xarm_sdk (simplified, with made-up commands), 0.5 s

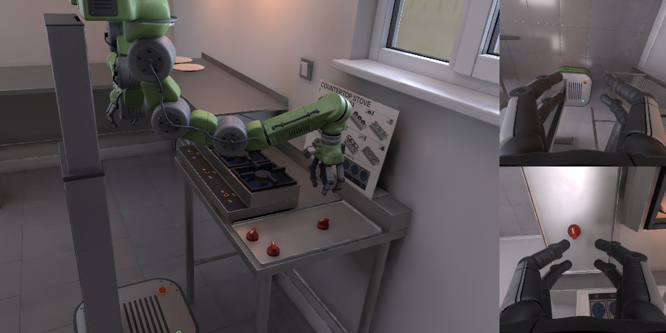R 558 -375 142, 3 1 -100, 3 100 1, 36, tips 19 -26 147, 18 26 147, -18 26 147, -18 -26 147. L 90 453 120, 0 0 -100, 100 6 0, 60, tips 18 38 147, 18 -38 146, -18 -38 146, -18 38 146. Base. Camera -160 -1266 728, 41 81 -43, 90 -43 5
right.set_servo_cartesian([557.5, -374.9, 141.8, 179.6, 1.8, 178.3])
right.set_gripper_position(245)
right.move_thumb(18.7, -26.2, 146.9)
right.move_index(18.4, 26.2, 146.7)
right.move_middle(-18.4, 26.4, 147.1)
right.move_ring(-18.4, -26.3, 146.6)
left.set_servo_cartesian([90.0, 452.8, 120.5, 180.0, 0.1, 93.4])
left.set_gripper_position(402)
left.move_thumb(18.4, 37.8, 146.8)
left.move_index(18.4, -37.8, 146.3)
left.move_middle(-18.4, -37.8, 146.3)
left.move_ring(-18.4, 37.8, 146.3)
base.move(0.0, 0.0, 0.0)

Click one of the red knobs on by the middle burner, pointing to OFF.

right.set_servo_cartesian([554.1, -399.1, 67.9, 180.0, 0.2, 177.8])
right.set_gripper_position(246)
right.move_thumb(18.7, -25.6, 146.8)
right.move_index(18.4, 26.3, 146.6)
right.move_middle(-18.4, 26.1, 147.0)
right.move_ring(-18.4, -26.4, 146.6)
left.set_servo_cartesian([90.4, 452.9, 121.0, 180.1, 0.1, 93.3])
left.set_gripper_position(405)
left.move_thumb(18.4, 37.6, 147.0)
left.move_index(18.4, -38.5, 147.1)
left.move_middle(-18.4, -38.5, 147.1)
left.move_ring(-18.4, 38.5, 147.1)
